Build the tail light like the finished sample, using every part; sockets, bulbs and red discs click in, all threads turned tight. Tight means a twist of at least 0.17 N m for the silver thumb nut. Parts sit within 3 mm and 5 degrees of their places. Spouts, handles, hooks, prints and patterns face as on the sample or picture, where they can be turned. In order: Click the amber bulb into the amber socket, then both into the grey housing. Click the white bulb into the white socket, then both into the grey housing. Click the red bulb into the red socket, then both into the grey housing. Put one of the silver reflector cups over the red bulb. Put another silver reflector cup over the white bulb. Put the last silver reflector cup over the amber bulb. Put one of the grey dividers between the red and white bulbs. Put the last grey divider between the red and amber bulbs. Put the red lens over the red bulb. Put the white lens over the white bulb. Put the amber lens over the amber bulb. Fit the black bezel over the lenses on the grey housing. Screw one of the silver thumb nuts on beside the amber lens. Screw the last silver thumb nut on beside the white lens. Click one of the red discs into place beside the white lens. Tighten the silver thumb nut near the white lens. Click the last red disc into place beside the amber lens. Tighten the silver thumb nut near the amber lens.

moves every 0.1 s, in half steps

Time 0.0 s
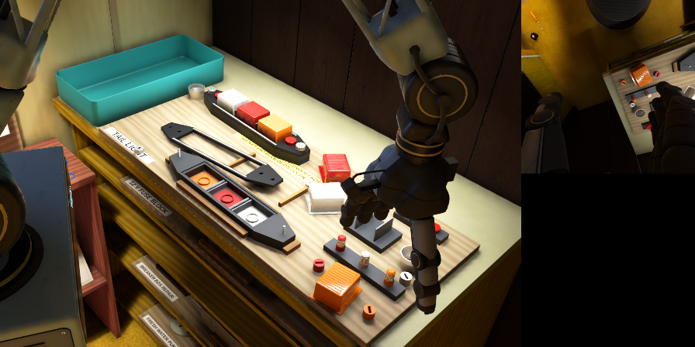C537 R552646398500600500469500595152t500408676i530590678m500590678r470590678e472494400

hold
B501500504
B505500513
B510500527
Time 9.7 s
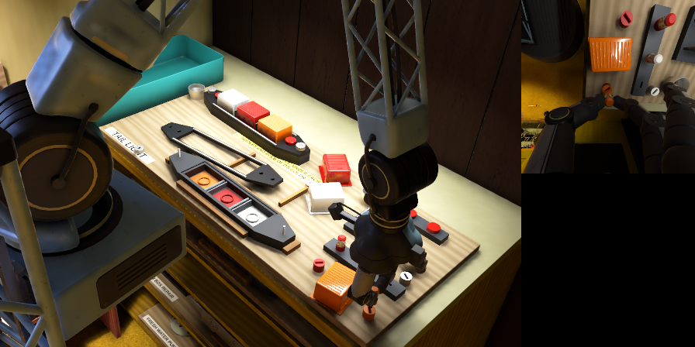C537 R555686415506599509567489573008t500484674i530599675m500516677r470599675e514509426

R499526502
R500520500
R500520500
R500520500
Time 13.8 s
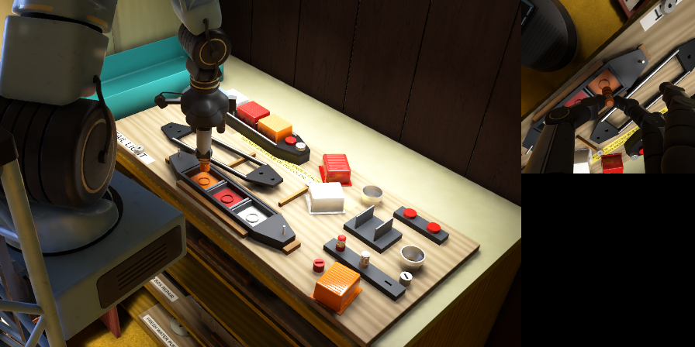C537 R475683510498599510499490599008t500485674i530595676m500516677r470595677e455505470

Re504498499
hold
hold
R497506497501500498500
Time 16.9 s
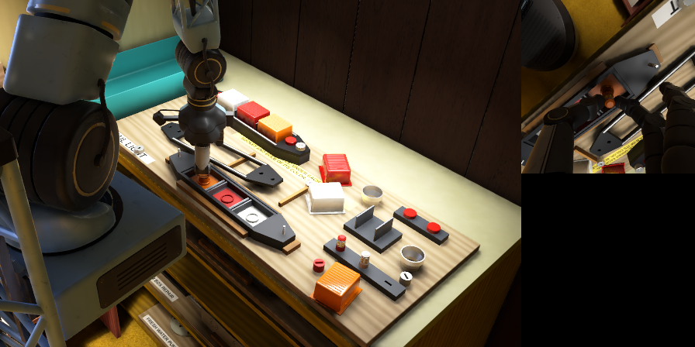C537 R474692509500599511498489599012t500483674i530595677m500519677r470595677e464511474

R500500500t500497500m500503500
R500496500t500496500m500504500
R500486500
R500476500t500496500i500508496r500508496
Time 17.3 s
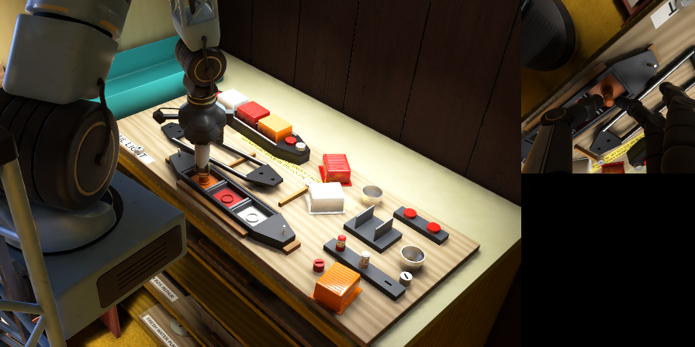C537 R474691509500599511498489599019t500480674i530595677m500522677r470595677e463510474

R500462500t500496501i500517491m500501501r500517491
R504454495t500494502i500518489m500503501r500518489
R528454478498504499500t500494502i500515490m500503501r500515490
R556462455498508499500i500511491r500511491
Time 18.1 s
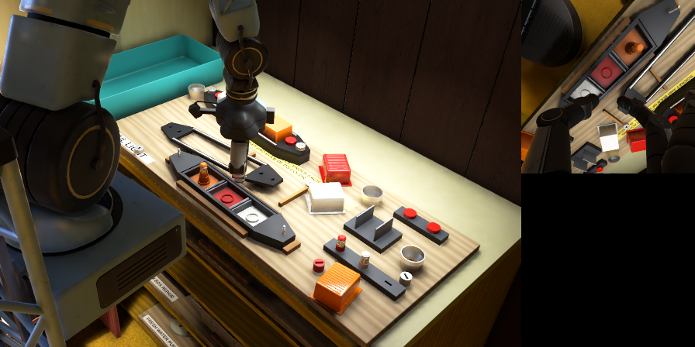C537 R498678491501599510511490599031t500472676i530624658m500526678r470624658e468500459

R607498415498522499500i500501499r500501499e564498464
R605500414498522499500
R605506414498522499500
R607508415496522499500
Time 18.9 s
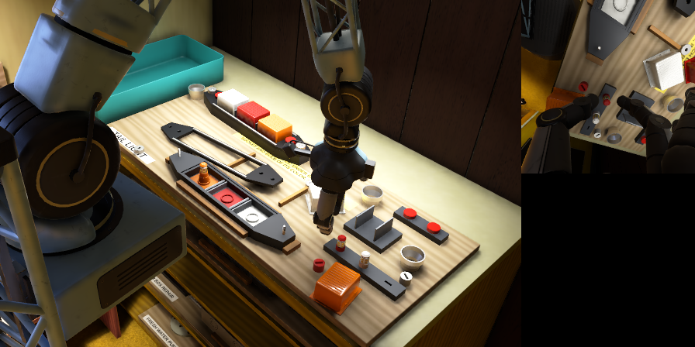C537 R540681457502600507539492592031t500472676i530624657m500526678r470624657e496504444

R588518429498514499500e557528480
R573514442498510499500e548524482
R551510460499506497500e531516487
R531506476499504497500
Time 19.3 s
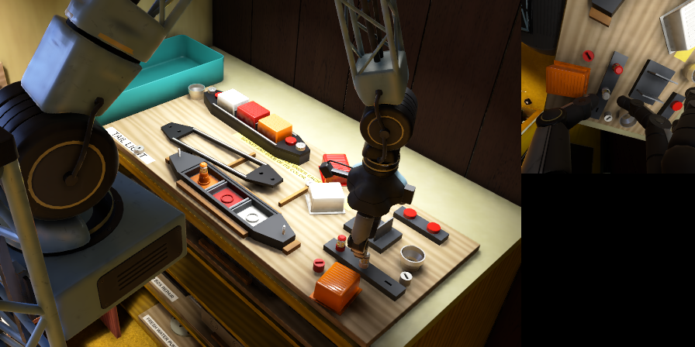C537 R555684445503600506546493589031t500472676i530624657m500526678r470624657e506509440

R513502492
R505500497
R500500500500500500500
R498500499
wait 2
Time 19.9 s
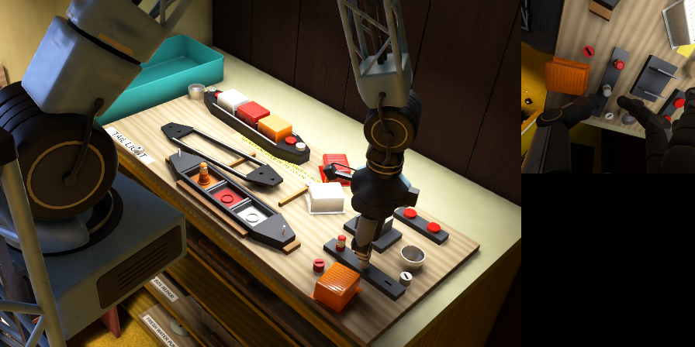C537 R557685444503600506546493588031t500472676i530624657m500526678r470624657e507510440

R497506501
R497514501
R497522501
R499526502t500501500m500499500
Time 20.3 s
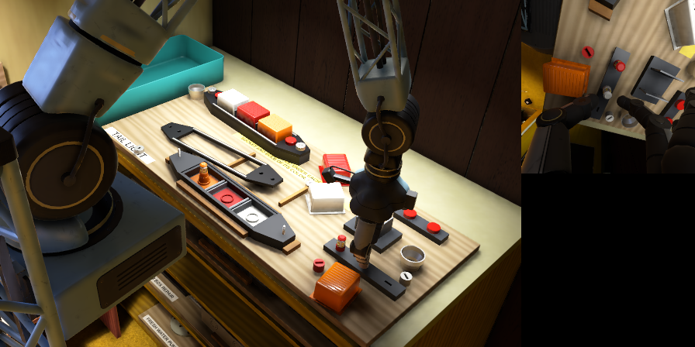C537 R557686444503600506546493588031t500472676i530624657m500526678r470624657e509511440

R499526502t500504500m500495500
R500522500
R501514498t500504500m500495500
R498508499t500504500m500495500
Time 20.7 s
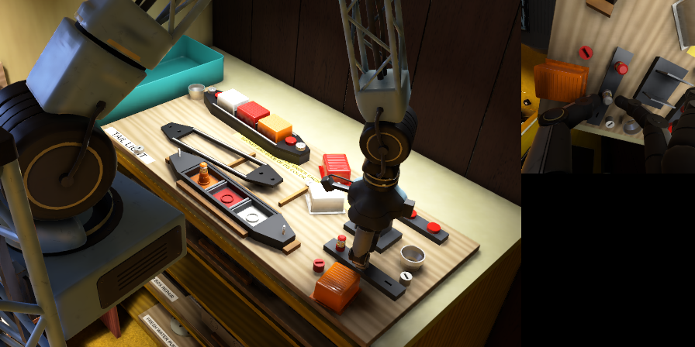C537 R557692444503600506546493588023t500475675i530624657m500521678r470624657e513514439

R500506500t500504500m500495500
Rt500504500m500495500
Rt500504500m500495500
Rt500504500m500495500
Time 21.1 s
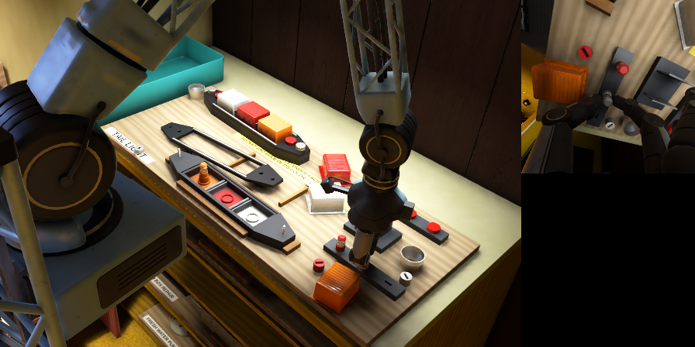C537 R557692444503600506546493588014t500479676i530624657m500516678r470624657e514515439

Rt500504499i500499501m500492497r500499501
Rt500515493i500495505m500475487r500495505
R498498499t500526487i500493506m500461476r500493506
R498486499t500528485i500493506m500458473r500493506
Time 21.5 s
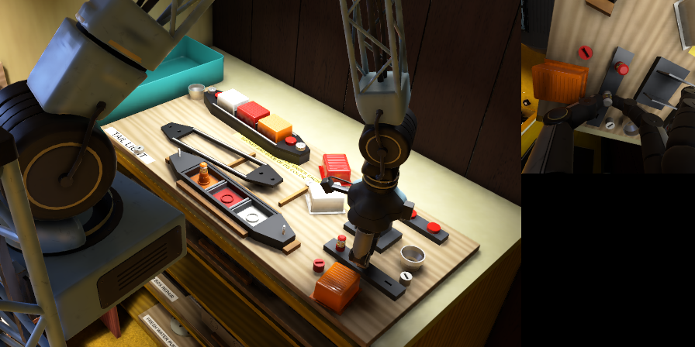C537 R557692444503600506546493588009t500481675i530621660m500514677r470621660e514515439

R505472497500504500500t500528486i500492506m500458474r500492506
R529460488500522500500i500492506r500492506
R555458480500540500500i500492506r500492506
R576466472500554500500i500492505r500492505e489508534
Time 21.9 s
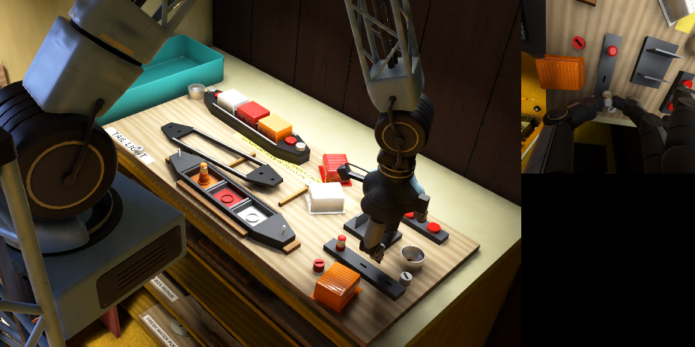C537 R564684441504600505563493578009t500482674i530610668m500514677r470610668e509512441

R581478471500556500500i500492505r500492505e500520538
R564486478500542500500e506520527
R540492486501522498500i500494503r500494503e506514514
R520496492499508497500e502506507
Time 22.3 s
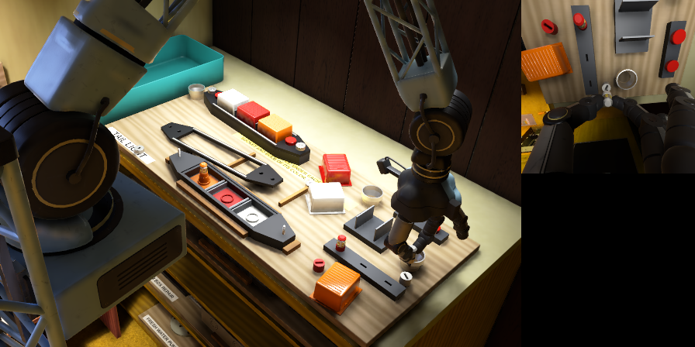C537 R576682437506600505580493559009t500482674i530602673m500514677r470602673e510515446

hold
R499500502500500500500i500496502r500496502
hold
R498500499i500496502r500496502
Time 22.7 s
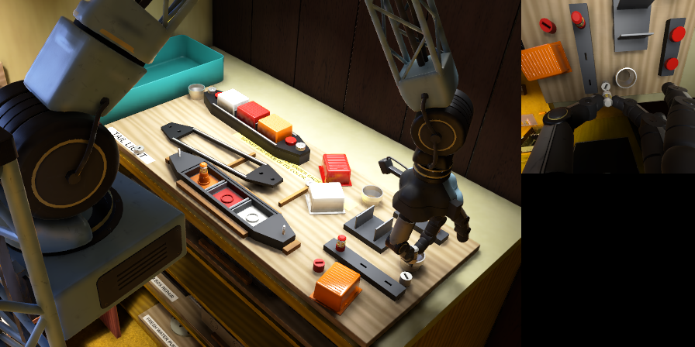C537 R576682437506600504581493559009t500482674i530598675m500514677r470598675e510516446

R498508499503508499500
R497516501505514497500
R498526499
R500530500
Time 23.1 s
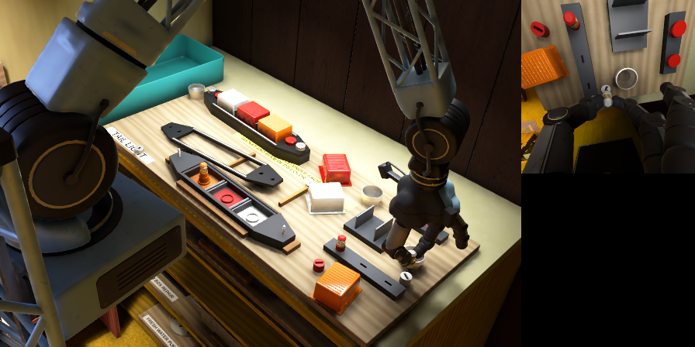C537 R576685437507600506584491553009t500482674i530596676m500514677r470596676e512516445

R500530500
R500524500
R498520499
R500518500
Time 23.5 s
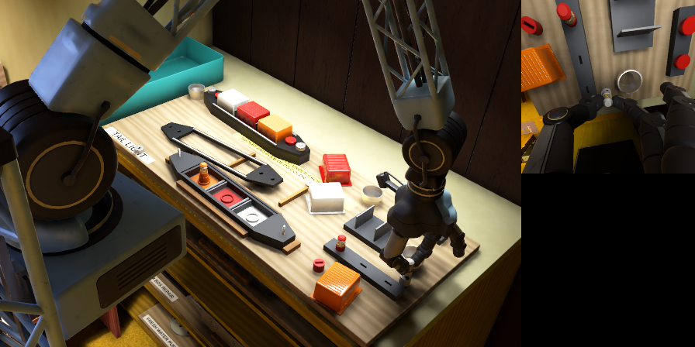C537 R576690437507600506584491553009t500482674i530596676m500514677r470596676e516520444

R500520500
R500524500
R500524500
R500520500
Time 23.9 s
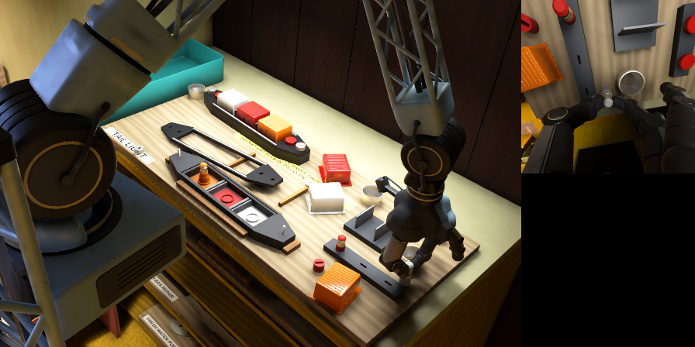C537 R576692437507600506584490553008t500483674i530596676m500514677r470596676e518521443

hold
R500518500
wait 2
R499510502
R499502502
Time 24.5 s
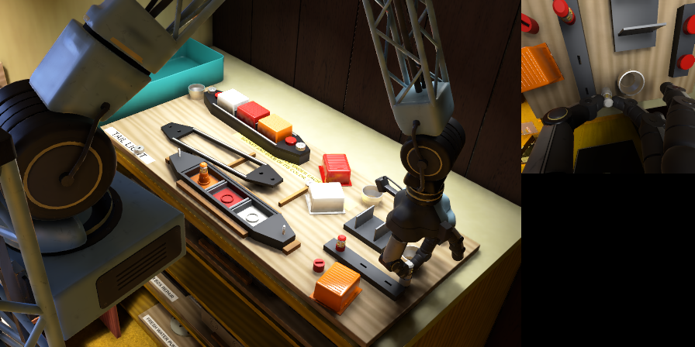C537 R576692437507600506584490553008t500483674i530596676m500514677r470596676e518521443

R500496500
R497486501e486492510
R487466506500498500500
R469452517500494500500
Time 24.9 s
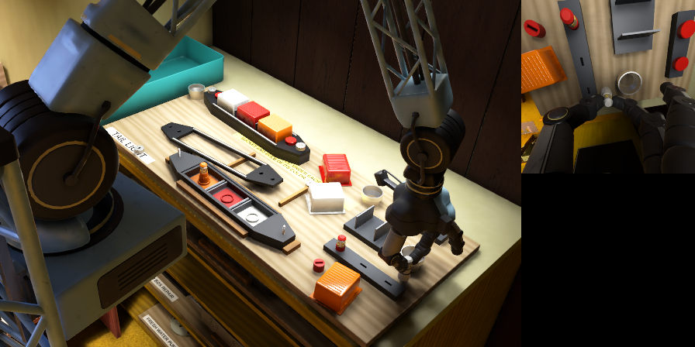C537 R574688438507600506584491554008t500482674i530596676m500514677r470596676e515519444

R440448536500488500500
R414454552500484500500
R394464563500480500500
R384476566500478500500e423458517
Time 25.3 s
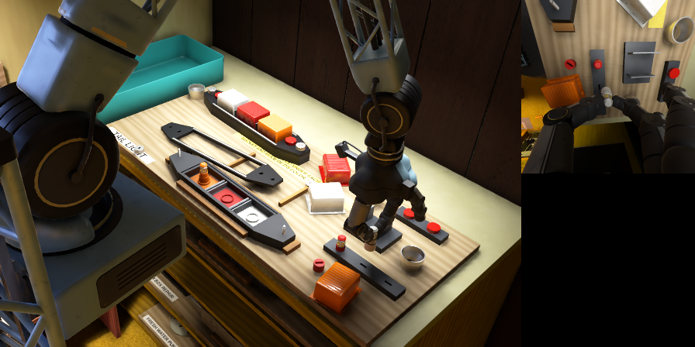C537 R556679449507599507576490564008t500482674i530596676m500514677r470596676e501508444

R384490568499476502500e433470520
R383502570497476501500
R384508568499476502500
R382512567499476502500
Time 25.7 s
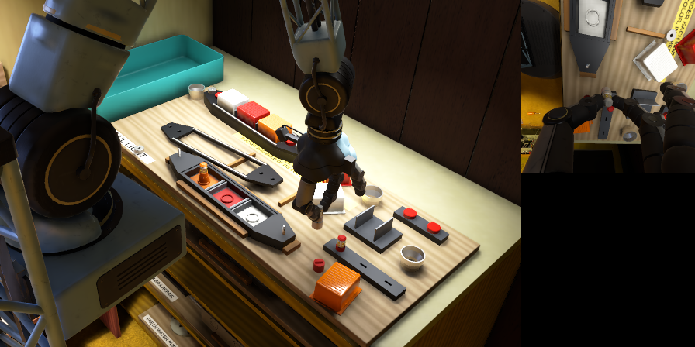C537 R534679461506600507566491575008t500482674i530596676m500514677r470596676e488502448

R384514568499476502500
R386516567500478500500
R400512556502484501500
R420508546501488503500
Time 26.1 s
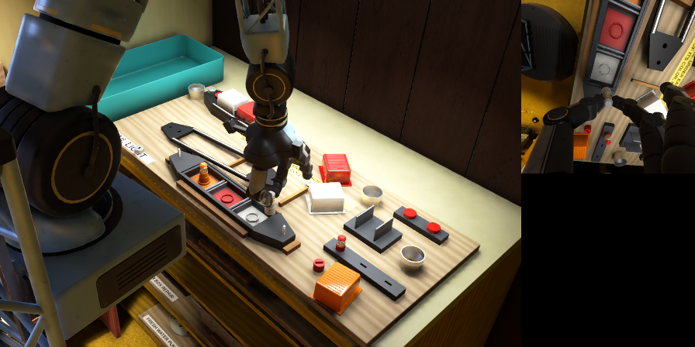C537 R511682474505600508554491584008t500482674i530596676m500514677r470596676e481501452

R445506533501492503500
R465506523
R485502508500498500500
hold
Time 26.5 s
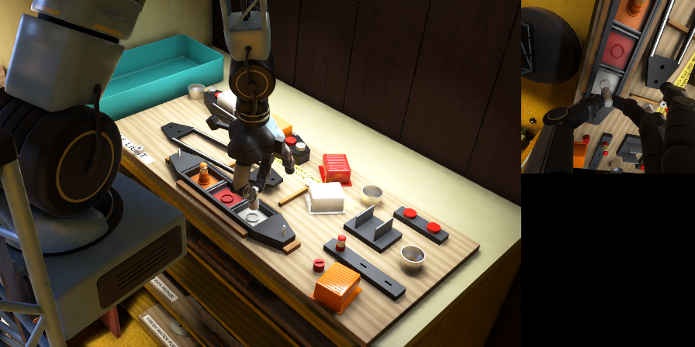C537 R502683479504600508550491586008t500482674i530596676m500514677r470596676e478502455

hold
hold
R502500501
hold
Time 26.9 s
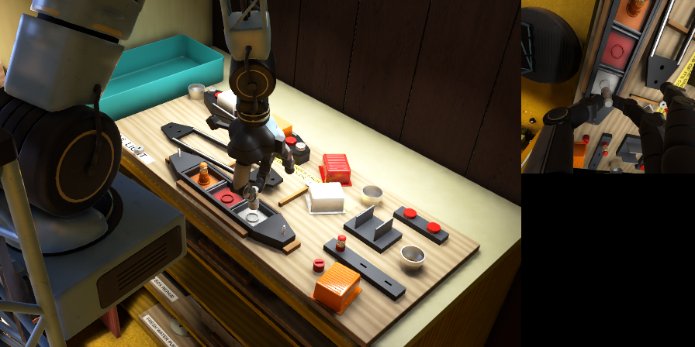C537 R502683479504600508550491586008t500482674i530596676m500514677r470596676e478501455

R500502500501500503500
R498510499
R500518500
R499526502502500501500
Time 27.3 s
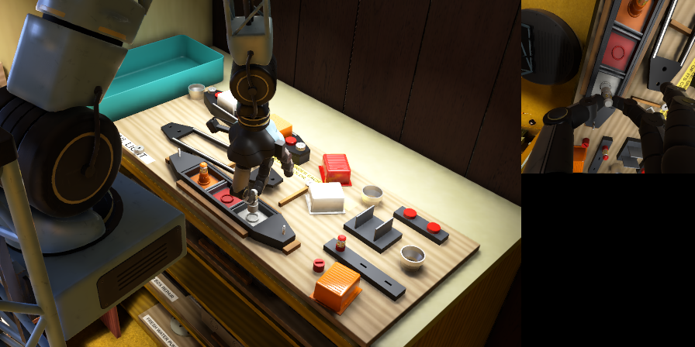C537 R502685479503600509550491586008t500482674i530596676m500514677r470596676e482503455

R499528502
R501526498
R500520500
R500518500
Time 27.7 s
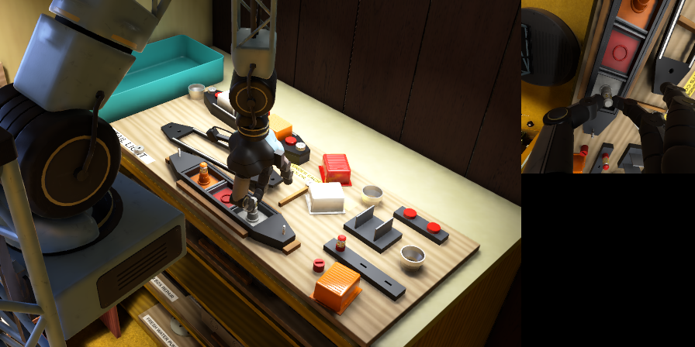C537 R502691479503600509550491586008t500482674i530596676m500514677r470596676e492507453

R500516500
R500518500
R499524502e542522493
R502526501
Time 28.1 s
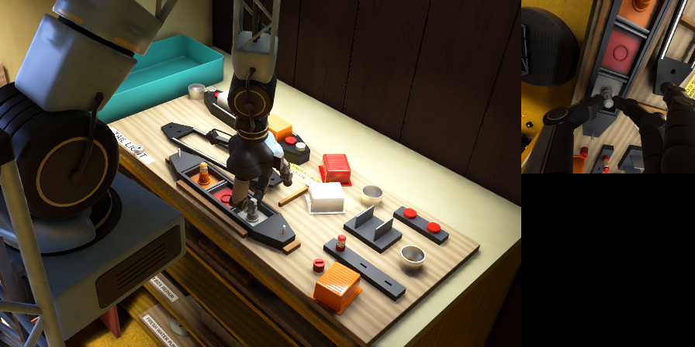C537 R502691479503599510550490586008t500483673i530596676m500515676r470596676e496509452

R502524501
hold
R502524501
hold
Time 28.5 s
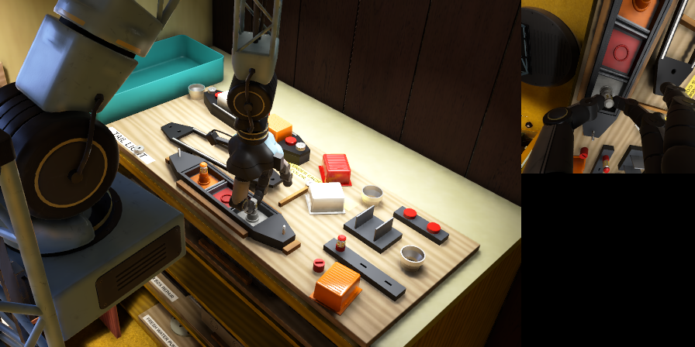C537 R502692479503599510550490586008t500484673i530596676m500515676r470596676e497509451

hold
R502514501t500517493i500499500m500470486r500499500
R501504503t500504499i500499500m500492498r500499500
R501504503t500499500i500501500m500499500r500501500
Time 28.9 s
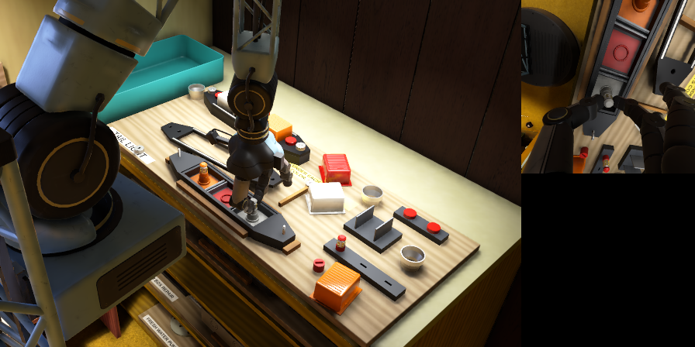C537 R502691479503599510550490586009t500483673i530595676m500516677r470595676e496508451

Ri500501500m500499500r500501500
Rm500500499
Rt500500499m500500499
R500500500t500497500m500503500
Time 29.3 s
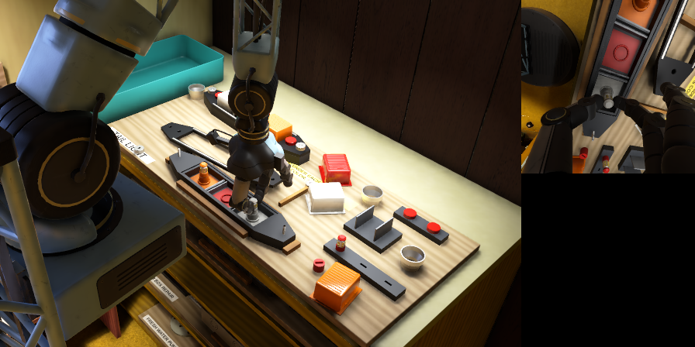C537 R502692479503600509550490586013t500481673i530596676m500517677r470596676e496509452

R500498500t500496500m500503500
R500488500m500503500
R500478500i500508496m500504500r500508496
R500464500t500497502i500516491m500504501r500516491
